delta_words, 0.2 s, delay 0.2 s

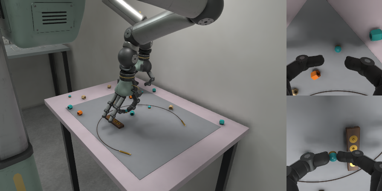R -66 439 754, -5 100 -5, -76 -7 -64, 9, tips 0 -16 128, 23 89 140, 0 11 130, -23 89 140. L -3 440 1058, -7 100 1, 99 7 -15, 29, tips 0 25 129, 23 -103 129, 0 -22 130, -23 -102 129. Base. Camera 487, 1 43 90, 100 -2 0

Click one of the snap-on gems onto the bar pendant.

R left 70 down 11 away 14 ccw 1 close 9t500502499i500500499m500496498r500500499 L left 1 tipaway 0 close 1t500500500i500500500m500500500r500500500 B500500500
